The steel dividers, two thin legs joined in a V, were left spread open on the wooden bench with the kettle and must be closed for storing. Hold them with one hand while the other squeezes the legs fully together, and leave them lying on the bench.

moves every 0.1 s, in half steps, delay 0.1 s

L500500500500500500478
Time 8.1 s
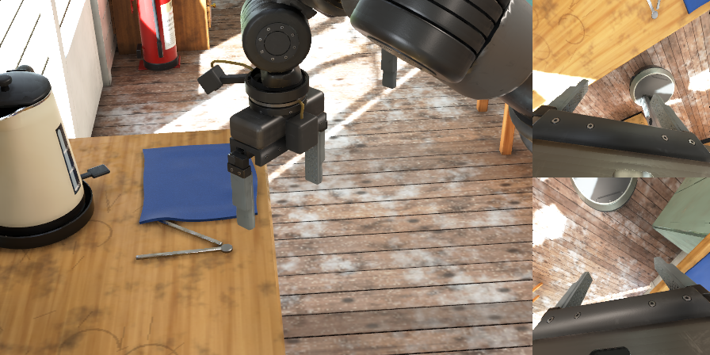C532 R553650564500600500433500426110e613550577 L501642465500600500567500574110e531560411

L497504508500498500500
L491510518500496500460
L480520539500492500474
L469532558500488500472
L461546574500484500500
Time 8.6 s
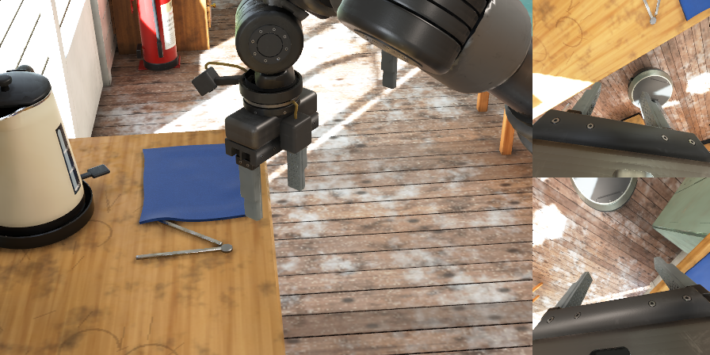C532 R553650564500600500433500426110e613550577 L498644469500600500564500577061e529559415

L459556579500484500486
L458564577500484500500
L461570574501484502500
L464574570501484502500
L465578567503486501500e444554566
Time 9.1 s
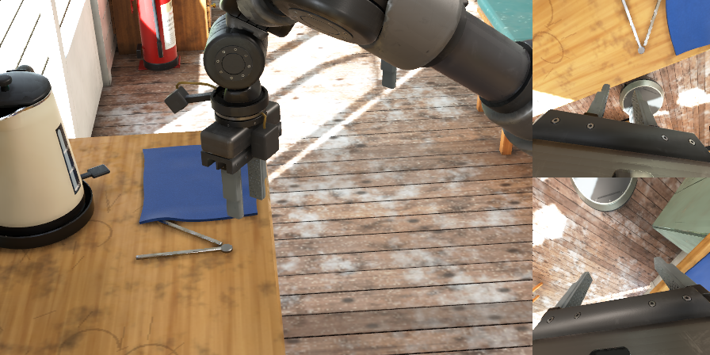C532 R553650564500600500433500426110e613550577 L489659487500600499554501584040e516562435

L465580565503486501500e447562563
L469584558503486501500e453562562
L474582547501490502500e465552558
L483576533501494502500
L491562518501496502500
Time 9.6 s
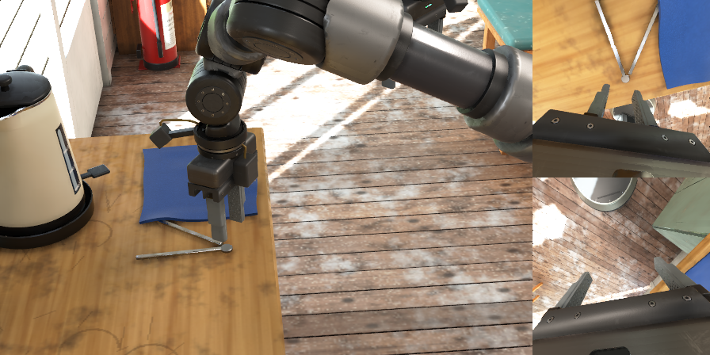C532 R553650564500600500433500426110e613550577 L481679501500600499545500590040e504575451

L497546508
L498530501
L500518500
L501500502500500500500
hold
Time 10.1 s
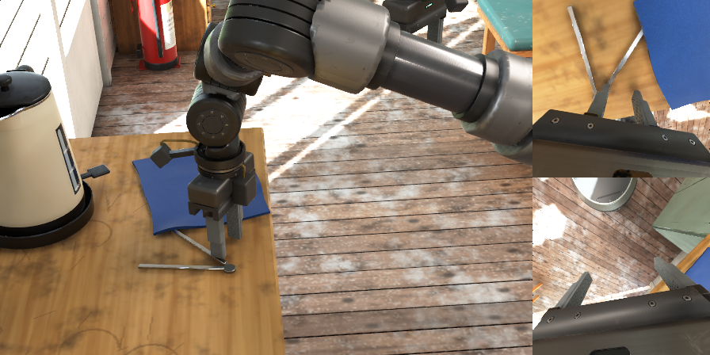C532 R553650564500600500433500426110e613550577 L480686503500600500543500590040e501580456

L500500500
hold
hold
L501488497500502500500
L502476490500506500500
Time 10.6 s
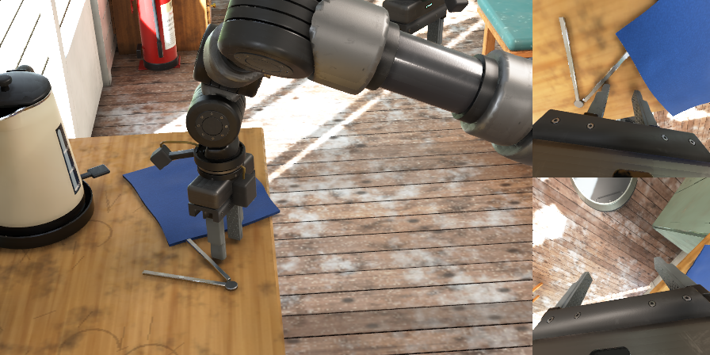C532 R553650564500600500433500426110e613550577 L480686503500600500543500590040e501581456

L504464469500516500500
L508460445500528500500
L510466423502542499500
L511478411500548500500
L509490424500542500500
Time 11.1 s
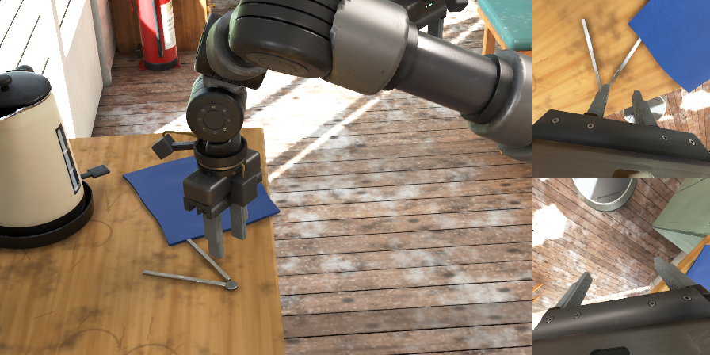C532 R553650564500600500433500426110e613550577 L482678491500600500562500579040e505576445

L506494445500530500500
L502498472
hold
hold
hold
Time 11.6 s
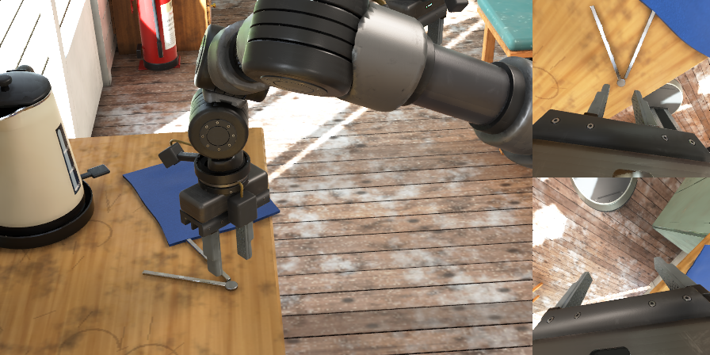C532 R553650564500600500433500426110e613550577 L483677482500600501575500567040e508575434

hold
L502516499500502500500
L502534499
L502546499
L500546500
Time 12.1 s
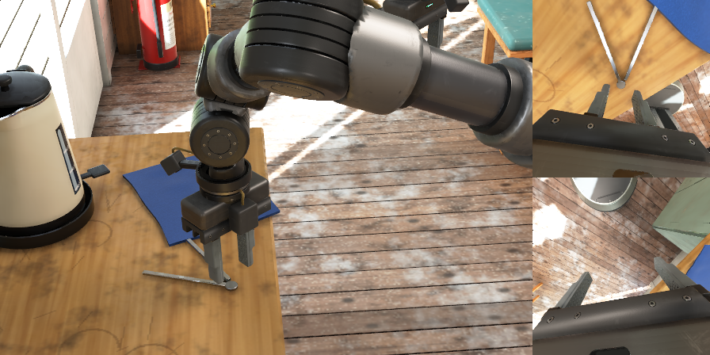C532 R553650564500600500433500426110e613550577 L483682481500600500575500566040e507577435

L500536500
L500522500
L500508500
L500502500
hold
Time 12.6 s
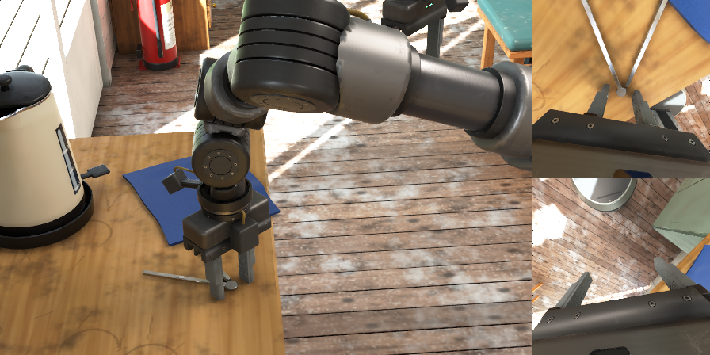C532 R553650564500600500433500426110e613550577 L483688481500600500575500566040e504581436

hold
L500502500500498500488
L501500502500498500460
L499500503500498500500
hold
hold
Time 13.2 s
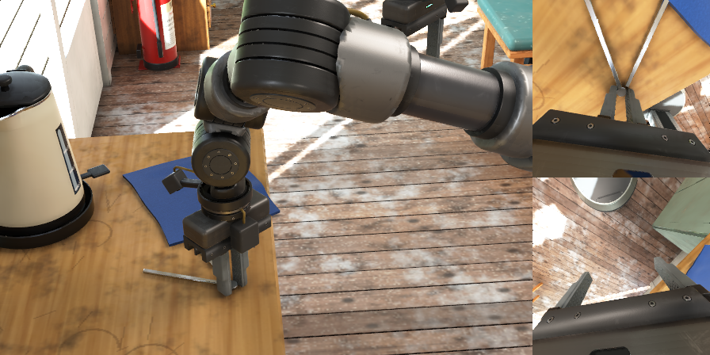C532 R553650564500600500433500426110e613550577 L483688482500600500574500567016e504581436

hold
R491502496496508497500 L503500496
R481504489489518492500 L504498491
R466506481481532485500 L509494487
R452508473475544481500 L512488483
R441510467469552480500 L513476482500504500500
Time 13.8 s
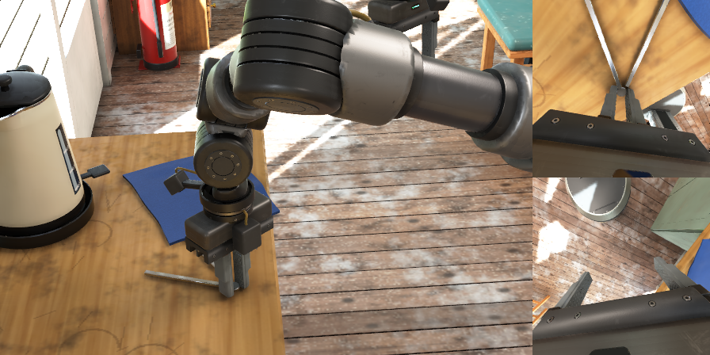C532 R549651562506599491423499436110e609554579 L484687480500600500574500567016e505581435

R437510465465554480500 L512464487500510500500
R433508465461556484500 L507452501500522500500
R433508465461558489500 L500446518500536500500
R428508465460558491500 L494444537498554501500
R426506465457558495500 L490446550498568501500
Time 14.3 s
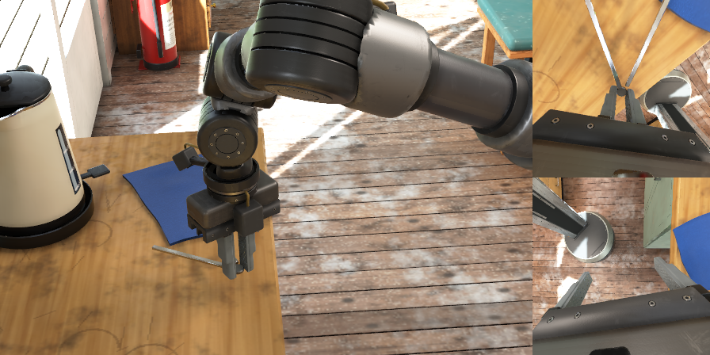C532 R533653553508591458402499478110e598573587 L485677480500600501585500553016e508576431

R425506466457558499500 L485454559500578500500
R421504468457558504500 L482460563499582498500
R420504466460558509500 L483466564500584500500e495488556
R419502469460558514500 L482468567500584500500e488506547
R420502471461556515500 L483476564500584500500e488510547
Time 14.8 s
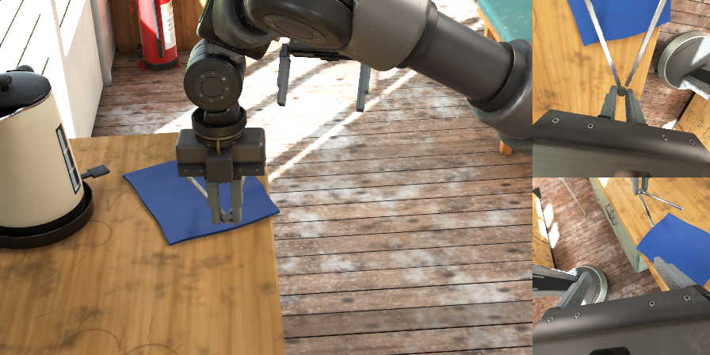C532 R514655545481571432403500526110e595595600 L482667494500600500599500489016e510567445

R423502472463552516500 L482482563500582500500e490508550
R435504474473542514500 L486488556501574502500e492506547
R451508473481530512500 L488490547501562502500e489514535
R466510472491516509500 L492494533500544500500
R478512473 L495496521502530499500
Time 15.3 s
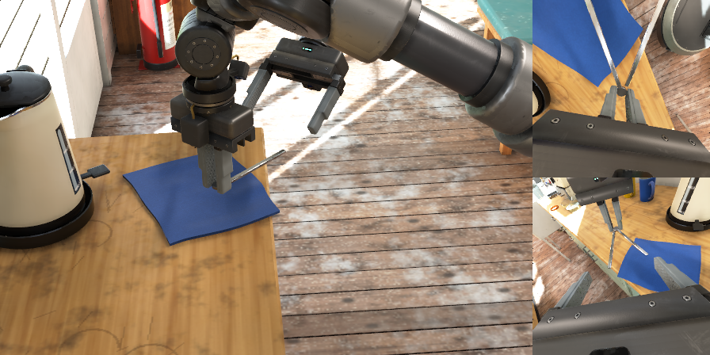C532 R499656539451551429418501557110e595613607 L478663508500600500575500434016e507570456

R485510479 L497498513
R491508487
R496504493
L500500500500500500500
hold
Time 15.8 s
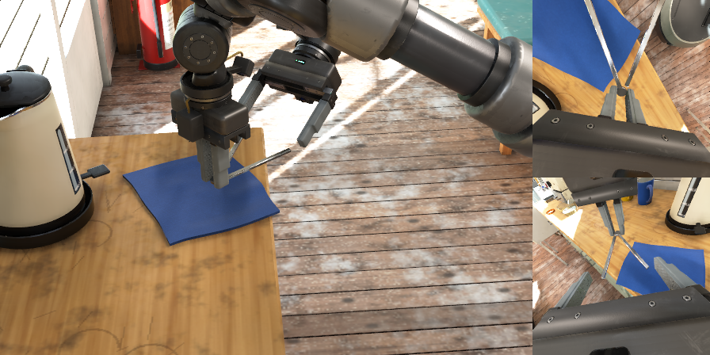C532 R496658535449550430419500559110e593616603 L477663510500600500569500428016e507570458

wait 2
R496504493 L502498499
R488510486
R479520472
R470528463 L500500500500502500500
R465532457 L500500500500506500500
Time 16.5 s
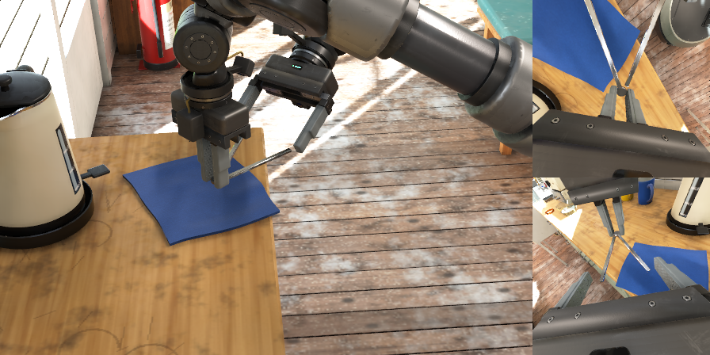C532 R494660532449550430419500558110e591618600 L477663510500600500569500428016e507570458

R463530458500502500478 L500500500500512500500
R472524467 L500498500500518500500
R482516478500500500460 L500498500500524500500
R493508490500500500470 L500498500500528500500
R498502496500500500460 L503500501500528500500e498504496
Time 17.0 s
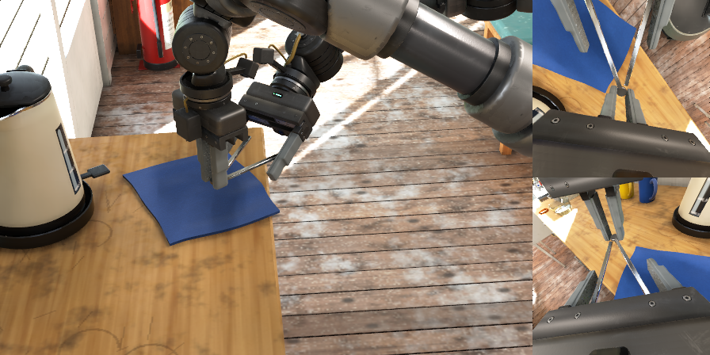C532 R487667524449550430419500559080e585622587 L477663510500600500560500420016e507569459

R500500500 L503500501500522500500
L502500499500516500500
L500498500500510500500
L500498500
hold
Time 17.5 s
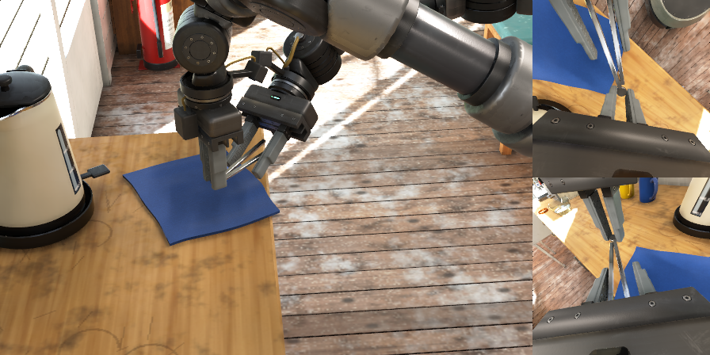C532 R486667523449550430419500559040e585622585 L477663510500600500546500411016e507570459

R501500502500500500476
hold
hold
hold
hold
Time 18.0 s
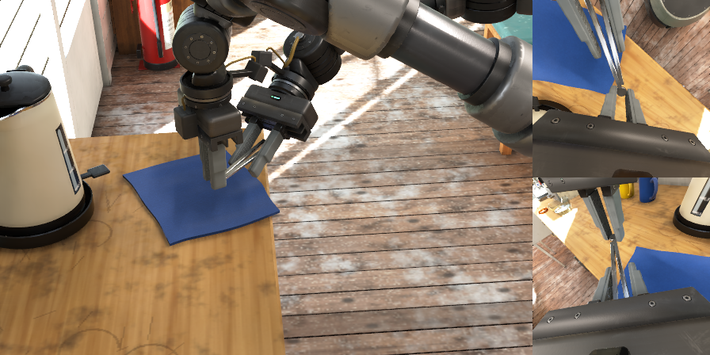C532 R486667523450550430419500558021e585622586 L477663510500600500546500411016e507570459

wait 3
R498498501500502500515
hold
hold
R500500500
hold
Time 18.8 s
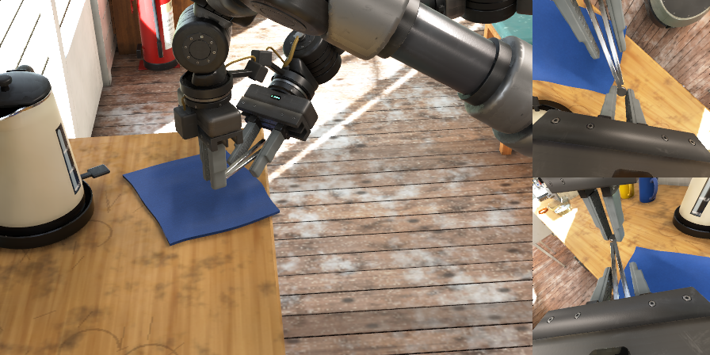C532 R486667523449550430419500559036e585622585 L477663510500600500545500411016e507570459

hold
R506492508500500500524
R519482524
R535466547 L502500499500496500500
R550452569 L502500499500490500500
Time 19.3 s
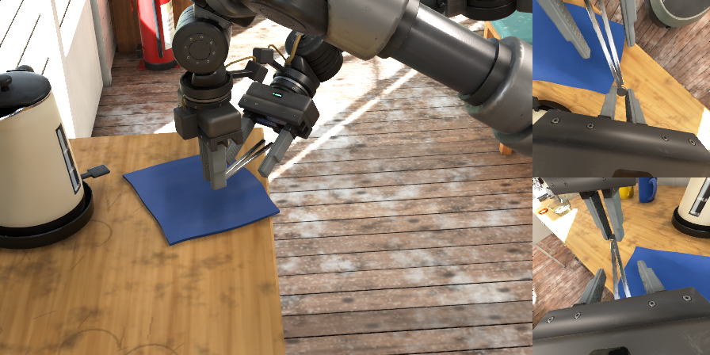C532 R487666525449550430419500559059e586622588 L477663509500600500545500411016e507570459

R552446572 L503500496500480500500
R545454562 L504500489500470500500
R531470538500498500500 L504502485500458500500
R515486517 L503504480500446500500
L505506479500440500500
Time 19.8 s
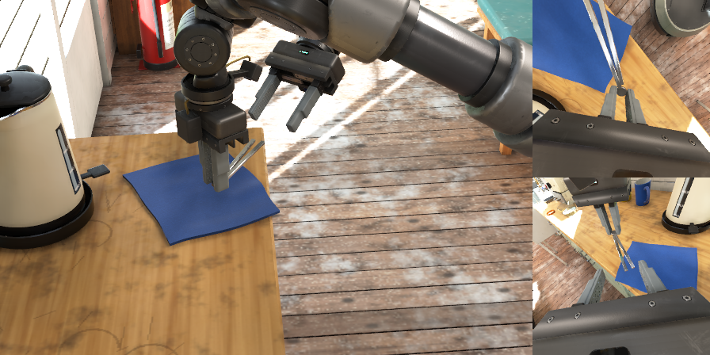C532 R498656539449550430419500559059e595615607 L478663508500600500562500421016e506571456

L504508478500436500500
L504510478500436500500
L505512479500436500500
L507514478500436500500e490524471
L507516478500434500500
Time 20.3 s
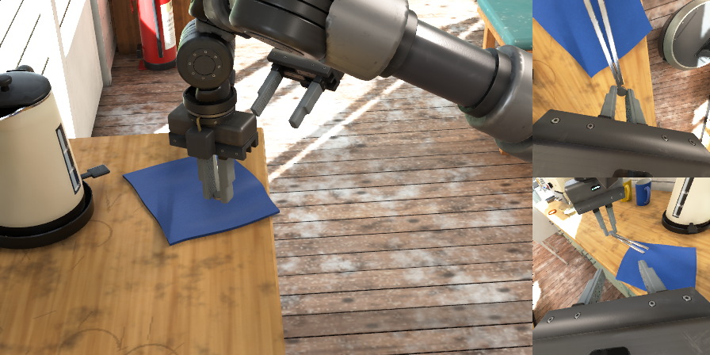C532 R498655540449550430419500559059e595614607 L479666503500600500593500463016e505573450

L506520477500434500500
L504520478500436500500
L505522479500436500500
L505524479500436500500
L505528479500436500500
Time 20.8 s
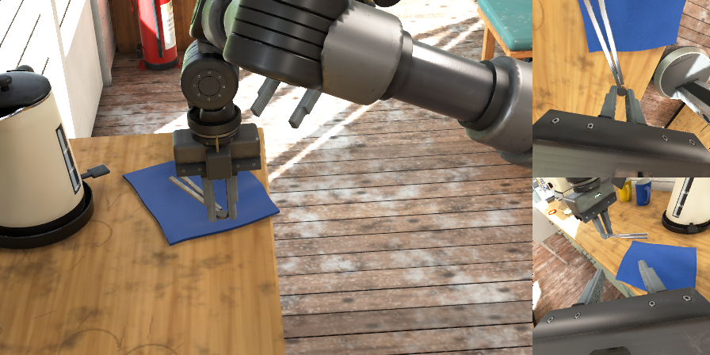C532 R498655540449550430419500559059e595614607 L480670498500600500599500516016e503579444

L505530479500436500500
L506532481500440500500
L504536482500448500500
L504540487500460500500
L502542490500472500500
